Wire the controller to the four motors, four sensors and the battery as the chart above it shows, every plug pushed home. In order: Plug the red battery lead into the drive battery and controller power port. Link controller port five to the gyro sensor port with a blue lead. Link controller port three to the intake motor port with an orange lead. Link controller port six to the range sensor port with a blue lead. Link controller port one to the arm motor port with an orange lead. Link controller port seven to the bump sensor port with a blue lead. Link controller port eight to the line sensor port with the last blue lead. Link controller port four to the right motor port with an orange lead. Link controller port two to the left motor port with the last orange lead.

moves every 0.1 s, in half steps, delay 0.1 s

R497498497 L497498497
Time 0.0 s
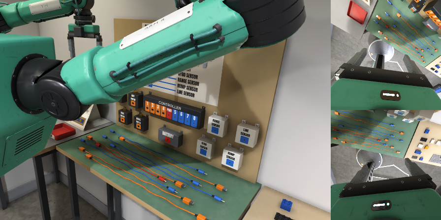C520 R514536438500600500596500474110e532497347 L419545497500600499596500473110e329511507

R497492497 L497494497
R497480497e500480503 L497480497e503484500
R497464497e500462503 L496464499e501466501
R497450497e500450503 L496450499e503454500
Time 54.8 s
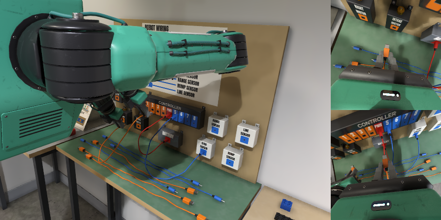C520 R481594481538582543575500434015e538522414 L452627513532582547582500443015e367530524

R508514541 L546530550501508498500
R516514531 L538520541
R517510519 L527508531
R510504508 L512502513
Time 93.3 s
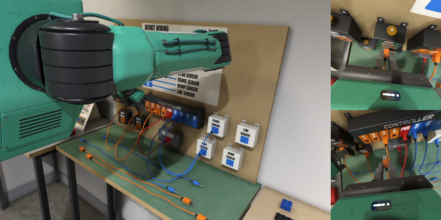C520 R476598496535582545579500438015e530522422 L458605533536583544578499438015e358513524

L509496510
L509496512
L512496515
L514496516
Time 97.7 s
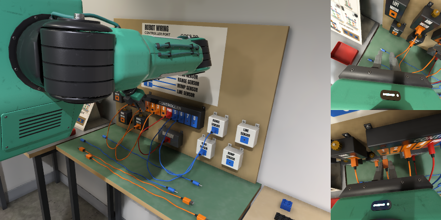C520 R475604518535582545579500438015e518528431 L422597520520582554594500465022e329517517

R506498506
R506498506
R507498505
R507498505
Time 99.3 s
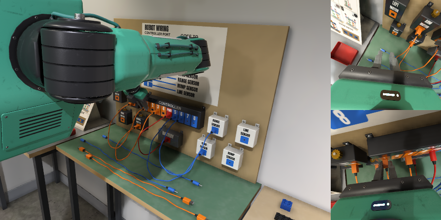C520 R478604522535582544579500438015e518528431 L422597520520582554594500465022e329517518

hold
R502498501503500499515
R502498501503500499507
hold
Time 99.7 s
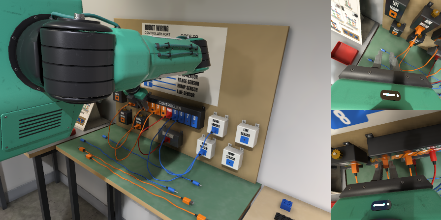C520 R478604522535582545579500438023e517528431 L422597520520582554594500465022e329517517

hold
R498494493
R492478482 L498494495500492500500
R486462467 L494492494500486500500
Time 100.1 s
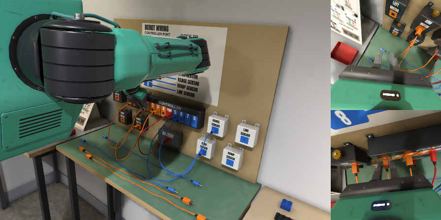C520 R477602521535582545579500438022e518527431 L422596520519582554594500467022e329517518

R502462441503504499500 L493496491500484500500
R521472418503510499500 L493502489500484500500
R538482407500520500500 L495504492500480500500
R545488404500530500500 L494506494502478501500
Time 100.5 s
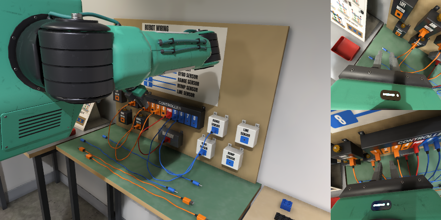C520 R480596507539581544574501433022e526522425 L420597518512582556598500479022e333518519

R550492401500536500500 L492508493502478501500
R552494398498536499500 L492510493500478500500
R553494396498534499500 L492510493500480500500
R554496396498532499500 L493510491500480500500
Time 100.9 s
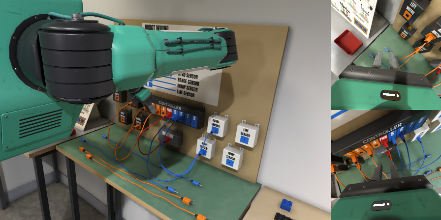C520 R490595486548581533555501417022e536520417 L418599518503582557600500495022e337520520

R556500397500530500500 L493512491500480500500
R556504397500532500500 L493516491500480500500
R556512399498534499500 L493522491500480500500
R557522401498536499500 L490528492500480500500
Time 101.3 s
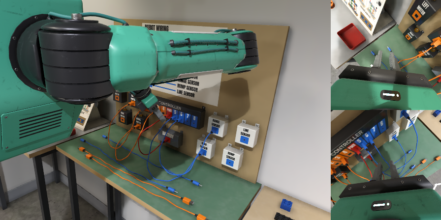C520 R501596465554581521536501407022e545521405 L417603516494582557600500509022e342523522

R556532403500536500500 L490532492500476500500e530518506
R555540407500538500500 L491538490500474500500e536522507
R554546415498538499500 L493542489500472500500
R551556423498538499500 L491548490500470500500
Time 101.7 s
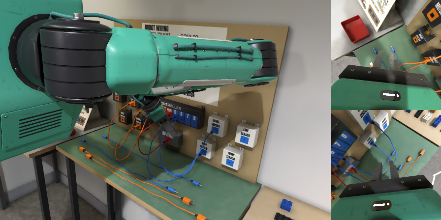C520 R512604446558581506510501400022e553528393 L415611515484582555596500528022e348527523

R551564429500540500500 L490552492500470500500
R550570433500538500500 L491556490500472500500
R549572435500538500500 L491558490500470500500
R545570440500538500500 L493556491501470498500
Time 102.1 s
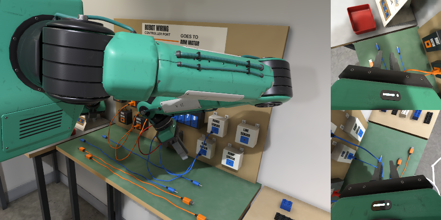C520 R523618432557581490482500402022e556537382 L413623513472582550588501548022e353536523

R542566447500538500500 L494552494501472498500
R542560455500538500500 L493550495500472500500
R543556462500534500500 L496546499500472500500
R546554474500532500500 L502544505500474500500
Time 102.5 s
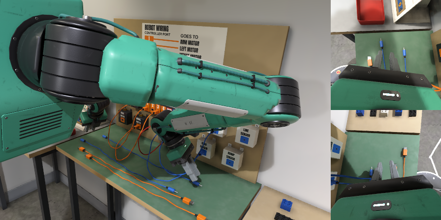C520 R532632422552581474456500410022e557544374 L412634513462582543576500565022e358544522

R556550503500528500500 L514538520500478500500
R561540537500524500500 L529532538501482498500
R535528568500520500500 L540522553501486498500
R499516585502516501500 L545514559500488500500
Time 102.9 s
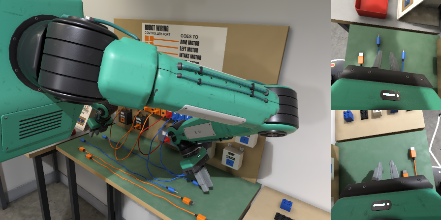C520 R543641428547581464440500420022e555549377 L417641520456582538566500575022e364548521

R466506581 L540508555
R452502563 L529504542
R455498543 L522500527
R466498530 L517498519
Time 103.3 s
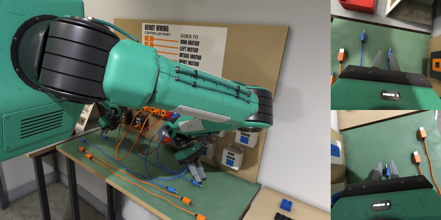C520 R535642442545581463437500422022e549552390 L424643529455582536563501577022e370549520

R484498515501500498500
R494500504 L504498501
hold
hold
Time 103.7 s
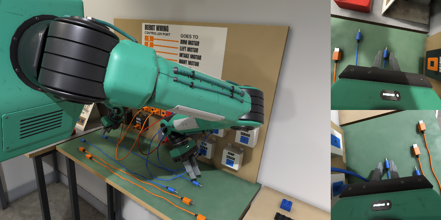C520 R533643445546581463437500422022e547553392 L426643531455582536563501577022e371549520

hold
L498498499
R499498497 L497498501
L496498501
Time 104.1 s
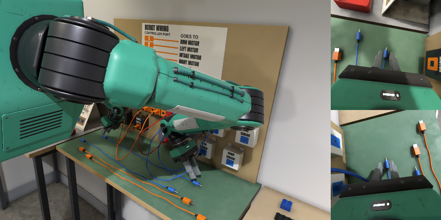C520 R533643445546581464437500422022e547553392 L426643531455582536564500577022e371549520

hold
hold
hold
R498498499
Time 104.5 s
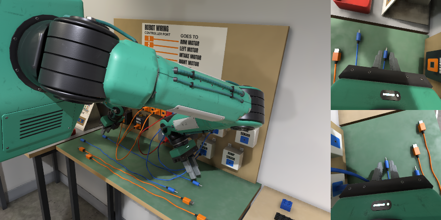C520 R533642444546581464437500422022e547553392 L425643531455582536563500577022e371549520

hold
R499500497500498500500 L501500498
R499512497501492503500 L503510497501502498500
R498526499501488503500 L505522498501504498500
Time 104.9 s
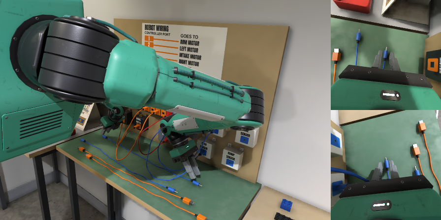C520 R533643445546581465439500421022e547553392 L426644531456582537564500577022e371549520

R498530499501492503500 L503526499
R501526498 L501526498
R501520498 L499520497
R498512499 L499512497
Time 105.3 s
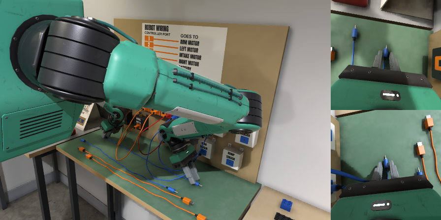C520 R533649445546582467442500419022e546556392 L426650531456582537565500576022e373552519

L498504499
R499500497
hold
R501500498500500500478 L499500497500500500478
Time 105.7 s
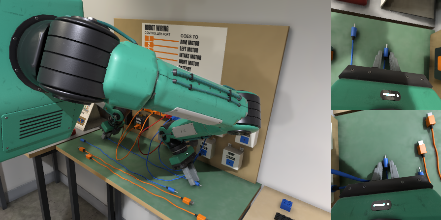C520 R533650445547582467442500419022e546556393 L426650531456582537565500576022e373553519

hold
hold
hold
hold
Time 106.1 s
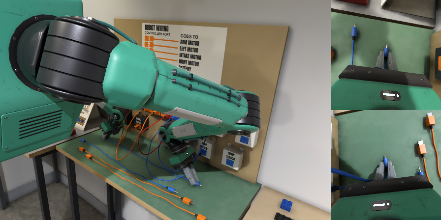C520 R533650445546582467442500419012e546556393 L426650531456582537565500576011e373553519

hold
R494478494 L496478492
R486458484500498500500 L490458481500502500500e484472509
R472450471500488500500 L479452463500510500500
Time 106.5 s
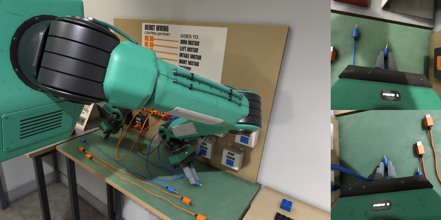C520 R532646444547582467442500418012e547554391 L425646529457582538565500576011e371550520

R460458458500478500500 L468460446500520500500
R453466449500470500500 L462466435500530500500
R449472448500466500500 L459472430499536502500
R451474446498464499500 L468472425499536502500
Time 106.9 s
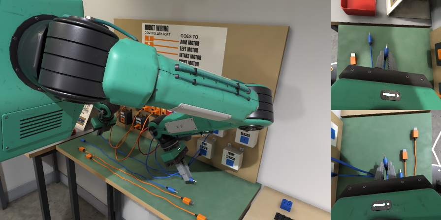C520 R522639434552582478460500408012e551550387 L418639517466582545579500561011e363545521

R460472447498464499500 L482468421500536500500
R475468457500464500500 L511462423500536500500
R493466468500464500500 L539456427499536502500
R509468480500464500500 L566454435501536503500
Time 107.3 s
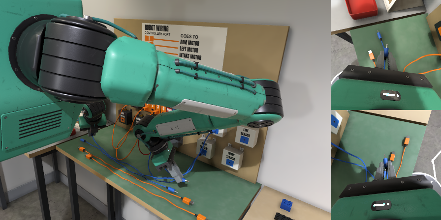C520 R516632426557582492486500401012e554545383 L419631501479582553593500538011e364543522

R521470488500464500500 L578452443502536501500
R527470495500466500500 L585452448500534500500
R529470498500470500500 L590454452500532500500
R530470500500472500500 L593454455500530500500
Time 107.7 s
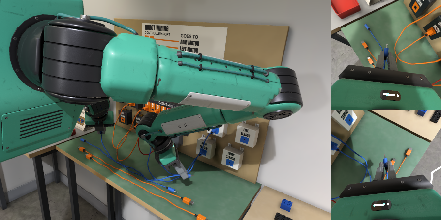C520 R522626424557582506511500401012e558536376 L436622490492582557599500514011e381541521

R533470501500472500500 L595454456500528500500e590472488
R535472504500474500500 L594456457500526500500e585474484
R535474504501474498500 L594456457500528500500e579472482
R532476505501472498500 L593458459500530500500e571474481
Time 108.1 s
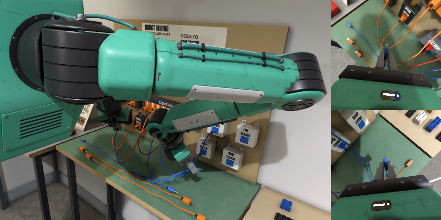C520 R529620425555582518530500405012e562528366 L456612481504582557600500493011e399536517

R532478505500470500500e512476438 L595458462500530500500
R535480508500468500500e511490423 L596460464500532500500
R538486512500466500500e508500420 L601462468501534498500
R539496516502468501500e504504431 L601468473499532497500
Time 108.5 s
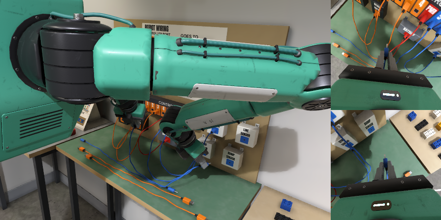C520 R537617427549582529552500414012e564524351 L477604473517582555595500470011e413530512

R541506521502474501500e500512447 L603472480498528499500
R543522533500474500500e499524461 L605482493500528500500
R547540540500470500500 L606492506501530498500
R546550544500466500500e498524493 L600500517501534498500
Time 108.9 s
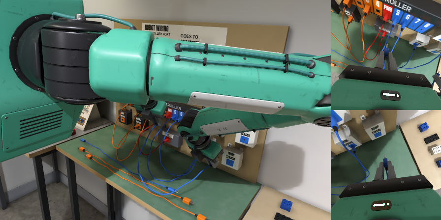C520 R547622433542582539568500427012e564528343 L500601470527582550587501451011e423526506

R544548548503466499500e498522506 L592504523500534500500
R543542552502478501500e498522523 L573510528500522500500
R543532552500492500500e498516540 L552514532499508497500
R534520546e498508546 L532514531
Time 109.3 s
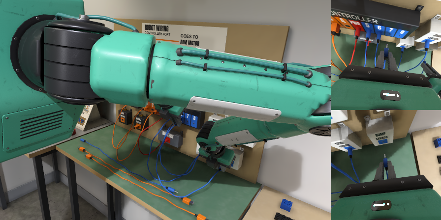C520 R557631443535582545579500439012e563532346 L516603475535582545578500438011e426526504

R522508533 L516510525
R508502518 L504504512
hold
L496498499
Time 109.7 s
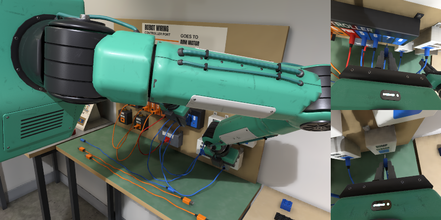C520 R561633448535582545579500439012e563532351 L519605478536582544578500438011e427527503

hold
R498498499
hold
hold
R496498501 L496498501
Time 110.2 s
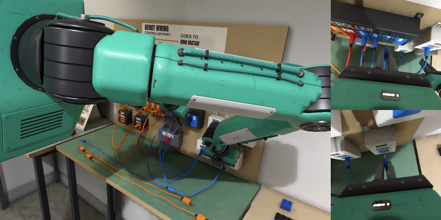C520 R561633448535582545579500439012e563532351 L519605479536582544578500438011e427527503

hold
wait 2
R498496499
R500494500
R502494501
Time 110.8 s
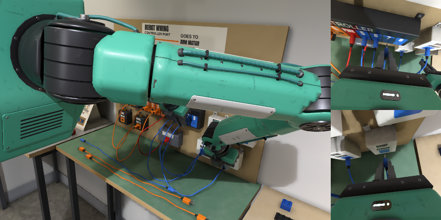C520 R561633448535582545579500439012e563532351 L519605479536582544578500438011e427527503

R502496505
R504498508
R503498510
R504498508
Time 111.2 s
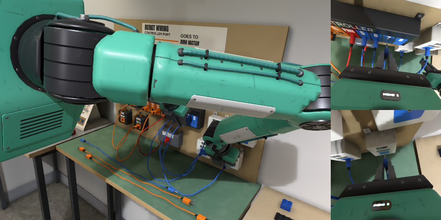C520 R562633449535582545579500439012e563532352 L519605479536582544578500438011e427527503

R504496508
R504496508
R507498511
R507498511
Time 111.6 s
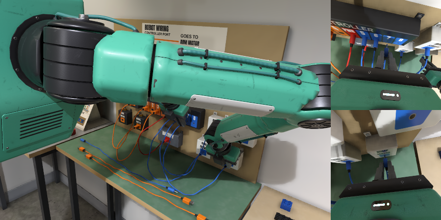C520 R563633451535582545579500439012e563532353 L519605479536582544578500438011e427527503

R507498511
R507498511
R510498514
R511498517
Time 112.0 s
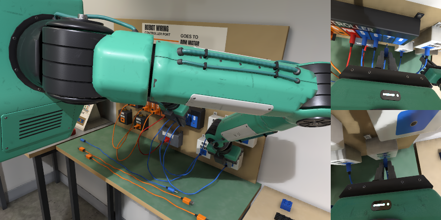C520 R564633452535583545579500439012e563532355 L519605478536582544578500438011e427527503

R511498517
R511498517
R497498501501500498500
R497498501503500499500
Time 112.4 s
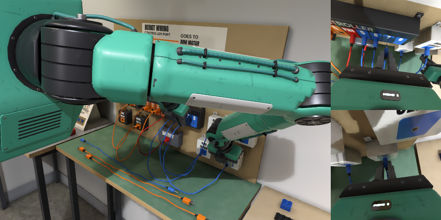C520 R564633452534583544579500439012e563532355 L519605478536582545578500438011e427527503

R497498501
hold
hold
hold
